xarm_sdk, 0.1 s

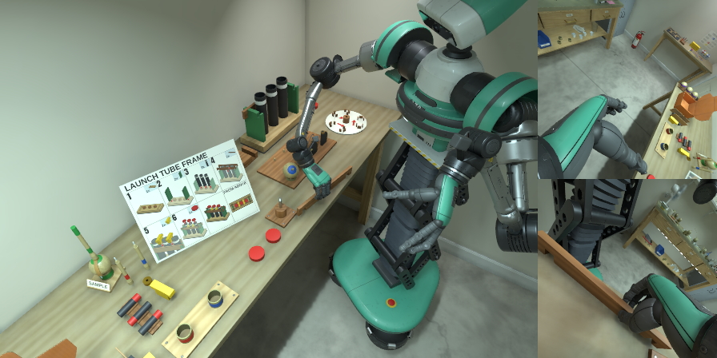R 339 -138 40, 4 1 -100, -47 88 -1, 7, tips 16 35 124, 21 58 125, 4 57 124, -13 54 122, -27 55 109. L 440 340 452, 72 -43 -54, -21 -88 42, 96, tips 15 12 123, 21 -106 124, 4 -106 125, -13 -107 122, -28 -104 102. Base. Camera 843 682 1057, -24 -67 -70, -91 40 -6
right.set_servo_cartesian([338.8, -138.4, 40.0, -179.6, 2.5, -151.9])
right.set_gripper_position(60)
right.move_thumb(16.5, 35.4, 123.9)
right.move_index(21.1, 57.8, 125.2)
right.move_middle(4.0, 56.6, 124.5)
right.move_ring(-12.5, 54.5, 121.6)
right.move_little(-27.3, 54.8, 109.4)
left.set_servo_cartesian([440.5, 339.9, 451.8, 142.2, -46.7, 16.3])
left.set_gripper_position(850)
left.move_thumb(15.0, 12.0, 123.1)
left.move_index(21.1, -105.6, 124.2)
left.move_middle(4.0, -106.2, 125.3)
left.move_ring(-12.6, -106.9, 121.5)
left.move_little(-28.1, -104.4, 102.2)
base.move(0.0, 0.0, 0.0)

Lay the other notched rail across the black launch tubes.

right.set_servo_cartesian([337.9, -137.7, 52.9, -179.7, 2.5, -151.9])
right.set_gripper_position(0)
right.move_thumb(16.3, 53.5, 116.9)
right.move_index(20.7, 47.0, 121.3)
right.move_middle(4.3, 52.8, 122.7)
right.move_ring(-12.6, 52.7, 120.7)
right.move_little(-27.2, 54.3, 109.4)
left.set_servo_cartesian([440.4, 339.9, 451.9, 142.2, -46.7, 16.3])
base.move(0.0, 0.1, 0.0)
